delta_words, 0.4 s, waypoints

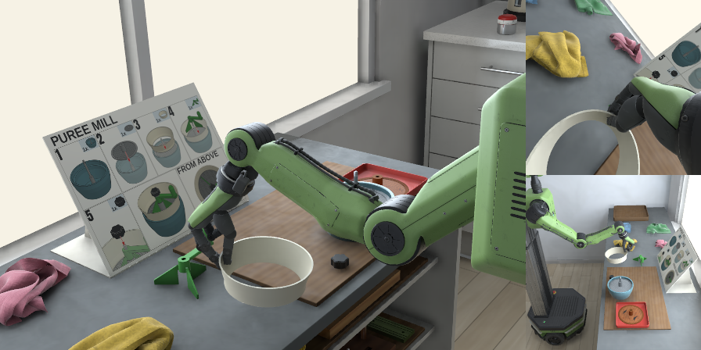R -103 669 1182, 21 98 -6, -94 22 25, 0, tips 14 39 124, 22 50 125, 7 50 124, -10 41 57. Base. Camera 764, -2 40 92, 100 5 0

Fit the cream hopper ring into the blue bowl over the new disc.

R right 50 up 32 away 57 cw 17t505532482i497483491m497485491r500500500 B500500500
